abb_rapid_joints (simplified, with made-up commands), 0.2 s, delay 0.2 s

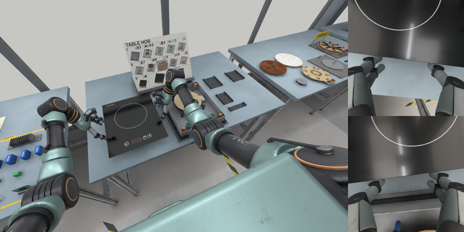R joints 41 0 60 25 -101 9, 623 -139 929, -1 42 -91, 100 -7 -4, 93, tips 0 -55 146, 12 57 147, -12 54 147. L joints 39 4 63 28 -102 10, 617 176 929, 1 -41 -91, -99 -10 4, 95, tips 0 56 146, 12 -58 147, -12 -55 147. Torso joints 782. Base. Head -22 52. Camera 127 -28 1536, 57 -23 -79, -37 -93 0
T_ROB_R: MoveAbsJ [41.5,-0.2,60.1,25.0,-100.8,9.3], v10, fine, tool0;
T_ROB_R: g_MoveTo 93.1;
T_ROB_R: Set_thumb [0.0,-54.6,146.2];
T_ROB_R: Set_index [11.5,56.8,146.6];
T_ROB_R: Set_middle [-11.5,54.5,146.9];
T_ROB_L: MoveAbsJ [39.4,4.1,63.5,28.2,-102.0,10.0], v10, fine, tool0;
T_ROB_L: g_MoveTo 94.7;
T_ROB_L: Set_thumb [0.0,55.7,145.6];
T_ROB_L: Set_index [11.5,-57.6,146.5];
T_ROB_L: Set_middle [-11.5,-54.6,147.2];
Set_torso [782.2];
Set_base [0.0,0.0,0.0];
Set_head [-22.0,52.0];

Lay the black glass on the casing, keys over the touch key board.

T_ROB_R: MoveAbsJ [42.5,-0.5,64.4,25.9,-105.5,11.7], v100, fine, tool0;
T_ROB_R: g_MoveTo 94.4;
T_ROB_R: Set_thumb [0.0,-56.1,146.1];
T_ROB_R: Set_index [11.5,55.0,146.8];
T_ROB_R: Set_middle [-11.5,55.5,147.2];
T_ROB_L: MoveAbsJ [40.7,3.8,67.7,29.2,-106.7,12.7], v100, fine, tool0;
T_ROB_L: g_MoveTo 95.4;
T_ROB_L: Set_thumb [0.0,56.8,145.6];
T_ROB_L: Set_index [11.5,-55.2,146.7];
T_ROB_L: Set_middle [-11.5,-56.0,147.4];
Set_base [0.1,0.0,0.0];
